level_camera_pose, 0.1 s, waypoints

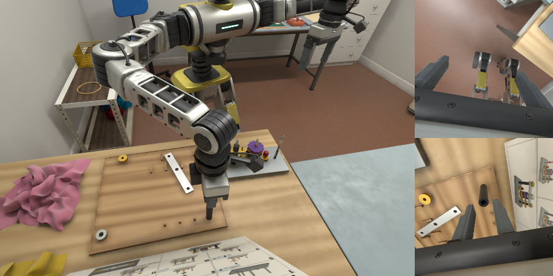R 17 450 257, 0 100 0, 16 0 -99, 30. L 371 316 692, 0 100 0, -84 0 -55, 110. Base. Camera 571, 2 71 71, 100 -2 0
R504612314500600500516500401030 L593579423500600500416500445110 B500500500

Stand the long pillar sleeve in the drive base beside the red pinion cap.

R504622314500600500516500401031
